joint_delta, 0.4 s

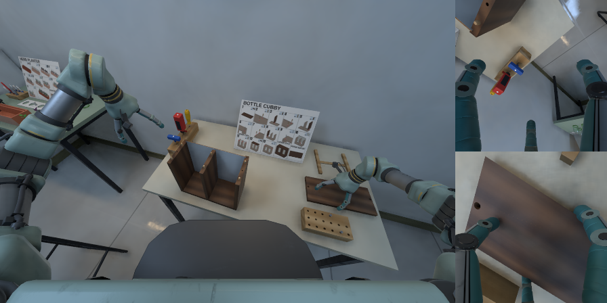R joints 48 61 -76 60 -102 69 -104, 452 -513 19, 5 20 -98, -23 -95 -20, 134, tips 0 -62 149, 75 31 145, -75 32 144. L joints 68 48 -45 97 -164 134 133, 571 342 350, 30 0 -95, -81 53 -25, 142, tips 0 82 146, 71 -41 146, -71 -41 147. Torso joints 436. Base. Head 0 49. Camera 104 -1 728, 66 0 -75, 0 -100 0

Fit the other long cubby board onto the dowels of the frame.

R549556492622449548617483t500504500i461490506m539489506 L499502501503501501501500t500500500i500500500m500500500 B500500500
